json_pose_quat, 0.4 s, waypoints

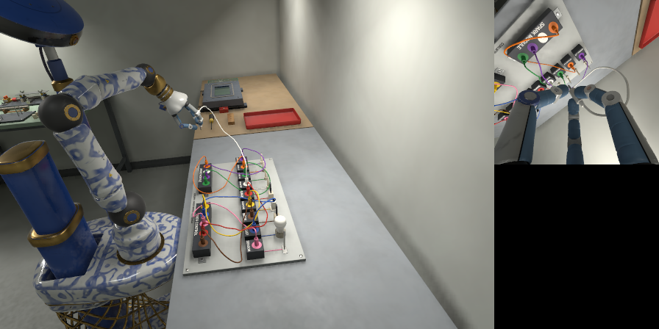R 291 307 273, 59 13 -80, 72 36 59, 14, tips 0 -23 146, 10 -1 143, -12 1 145. Base. Camera 413 -753 702, 4 85 -52, 99 -9 -7
{"arm": {"position": [0.291, 0.307, 0.273], "rotation": [0.220, 0.517, 0.795, 0.227], "gripper": 0.014, "thumb": [0.000, -0.023, 0.146], "index": [0.010, -0.001, 0.143], "middle": [-0.012, 0.001, 0.145]}, "base": [0.000, 0.000, 0.000]}

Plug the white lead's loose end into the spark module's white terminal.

{"arm": {"position": [0.288, 0.307, 0.152], "rotation": [0.196, 0.572, 0.757, 0.247], "gripper": 0.010, "index": [-0.009, -0.002, 0.134], "middle": [0.008, -0.003, 0.133]}}
